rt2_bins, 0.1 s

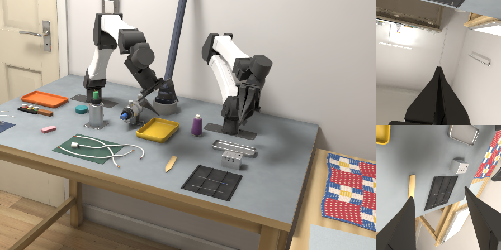R 322 138 1000, -6 66 -75, -47 64 60, 75. L 305 384 992, 97 -1 -26, 1 100 0, 0. Camera 1591 648 1543, -87 -29 -40, -35 93 8

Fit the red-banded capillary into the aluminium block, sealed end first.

0 128 128 128 128 128 128 0 127 128 125 128 130 128 255
